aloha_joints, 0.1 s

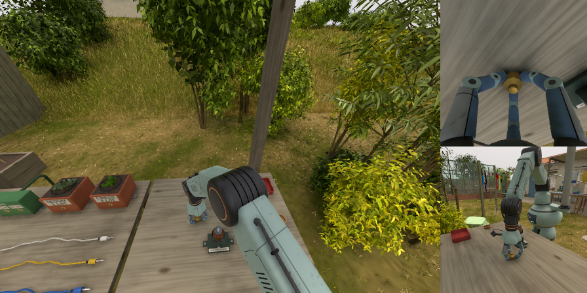R joints -39 57 77 -5 42 -164, 454 383 817, 0 0 -100, -90 -44 0, 30, tips 0 -23 147, 19 11 146, -20 12 146. Torso joints 308. Base. Camera 57 220 1576, 80 10 -59, 12 -99 0
[-0.679, 0.998, 1.346, -0.087, 0.727, -2.856, 0.21, 0.000, -0.023, 0.147, 0.019, 0.011, 0.146, -0.020, 0.012, 0.146, 0.308, 0.000, 0.000, 0.000]

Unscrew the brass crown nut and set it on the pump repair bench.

[-0.680, 0.963, 1.361, -0.084, 0.747, -2.858, 0.36, 0.000, -0.036, 0.146, 0.031, 0.018, 0.146, -0.031, 0.018, 0.146, 0.308, 0.000, 0.000, 0.000]
